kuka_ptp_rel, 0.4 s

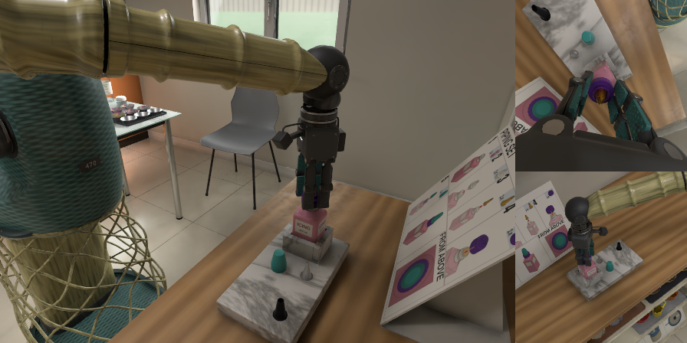R joints 120 12 65 82 122 78 21, 795 91 162, 1 0 -100, -62 78 0, 38. Torso joints 524. Camera 981 -427 488, -46 76 -46, 86 51 0

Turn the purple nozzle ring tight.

PTP_REL {A1 4.55, A2 -2.52, A3 -7.19, A4 0.13, A5 6.89, A6 -4.55, A7 43.64}
GRIP(34.9)
